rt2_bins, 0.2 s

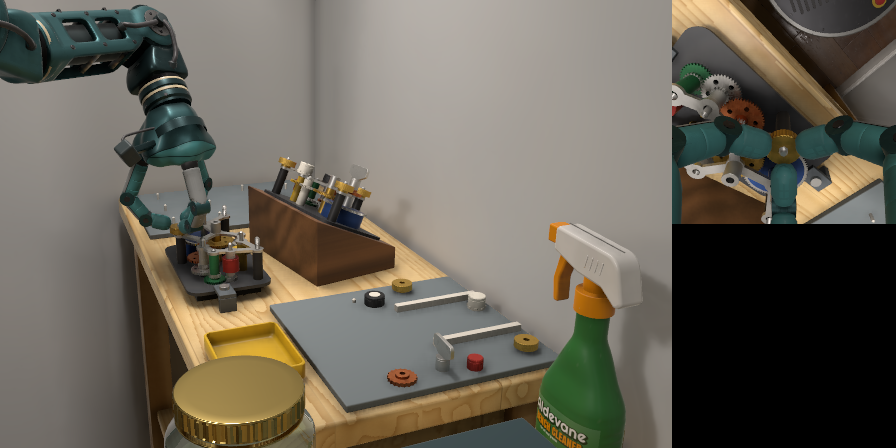R 267 200 64, 0 1 -100, -60 80 0, 19, tips 0 -18 136, 16 9 136, -15 9 136. Base. Camera 458 -701 379, 1 95 -32, 100 -1 1

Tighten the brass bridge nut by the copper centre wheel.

0 128 128 129 128 127 150 220 128 125 129 131 130 129 125 130 129 128 128 128
